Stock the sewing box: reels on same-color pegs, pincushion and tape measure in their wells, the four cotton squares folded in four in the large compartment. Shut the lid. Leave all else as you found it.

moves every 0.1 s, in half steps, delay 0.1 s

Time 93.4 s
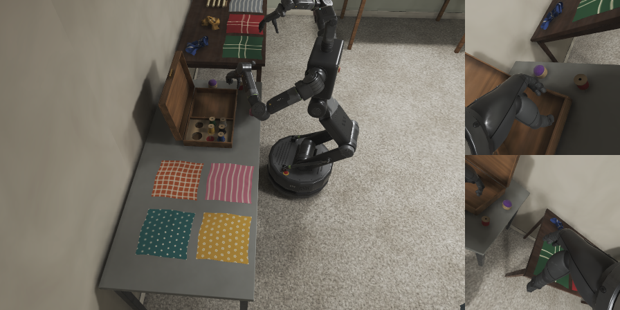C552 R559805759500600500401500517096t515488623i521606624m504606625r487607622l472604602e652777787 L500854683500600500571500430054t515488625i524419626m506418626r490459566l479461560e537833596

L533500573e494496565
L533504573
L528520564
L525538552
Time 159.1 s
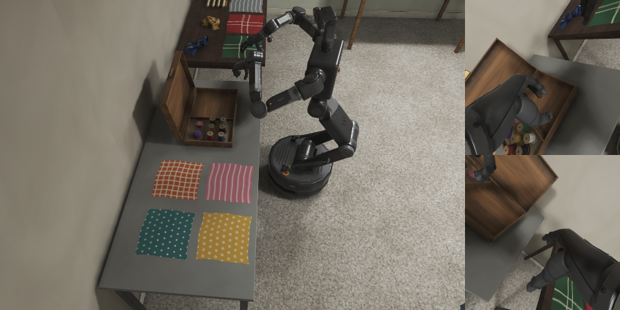C552 R528821722491599505400491500096t515488623i523606624m506606625r490540566l479539560e607788779 L510822659500600500582500443040t515480624i524426625m507425625r490460566l479461560e534821582

R518504496493512487500
R512502497495508490500
R508500497
hold
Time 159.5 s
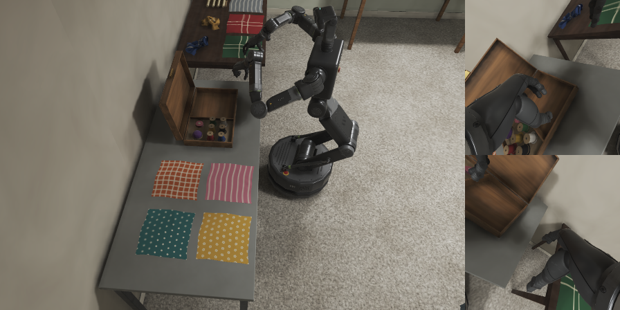C552 R531823721500600500400500508096t515488623i523606624m506606625r490540566l479539560e606787779 L510822659500600500582500443040t515480624i524426625m507425625r490460566l479461560e534820582

hold
R502498500
hold
hold
R504496500
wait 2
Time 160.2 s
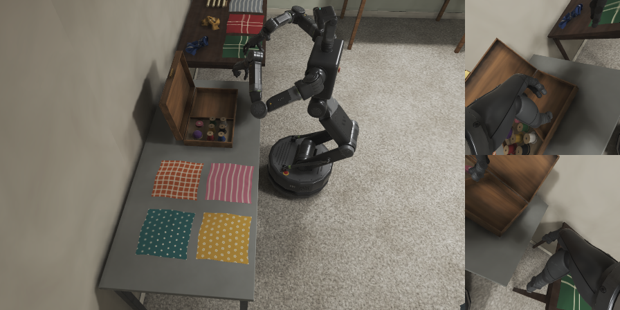C552 R532822721500600500400500508096t515488623i523606624m506606625r490540566l479539560e607787779 L510822659500600500582500443040t515480624i524426625m507425625r490460566l479461560e534820582

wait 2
B500504501
B501510503
B501517504
B501523506
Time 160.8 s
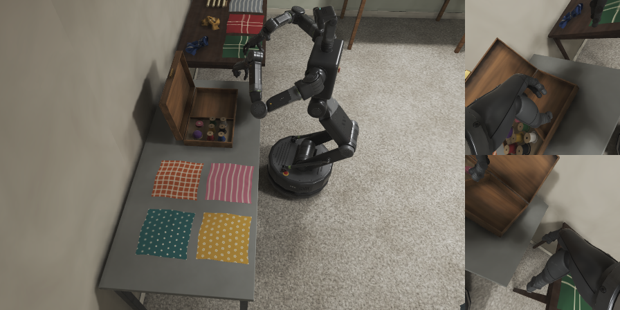C552 R531822719500600500400500508096t515488623i523606624m506606625r490540566l479539560e604787775 L509822657500600500582500443040t515480624i524426625m507425625r490460566l479461560e533820578

B501530507
B502537509
B502542511
B502547512
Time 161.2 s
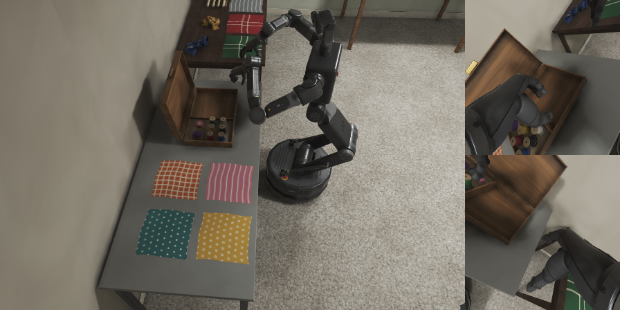C552 R524822704500600500400500506096t515488623i523606624m506606625r490540566l479539560e595787761 L504822641500600500584500445040t515480624i524426625m507425625r490460566l479461560e529820562

B503552513
B503557514
B503560515
B503564516
